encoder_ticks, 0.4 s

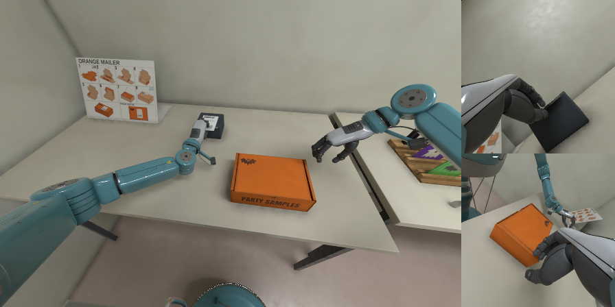R joints 73 51 -50 82 103 -87 -61, 533 -278 127, 0 0 -100, 5 100 0, 34, tips 15 22 124, 21 71 126, 4 72 125. L joints 62 32 -75 83 -45 -49 107, 714 161 80, 82 -4 -57, -57 2 -82, 5, tips 15 -37 125, 21 -58 125, 4 -56 126. Torso joints 228. Base. Head 5 47. Camera 180 7 501, 68 6 -73, 9 -100 0
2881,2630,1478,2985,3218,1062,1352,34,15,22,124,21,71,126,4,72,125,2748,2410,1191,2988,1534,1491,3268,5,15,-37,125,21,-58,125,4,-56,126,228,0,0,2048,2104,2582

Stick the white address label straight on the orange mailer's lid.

2881,2630,1478,2984,3217,1062,1352,34,15,22,125,21,71,126,4,72,124,2748,2409,1190,2985,1534,1492,3270,0,16,-50,121,21,-51,123,4,-52,124,228,0,0,2048,2104,2582
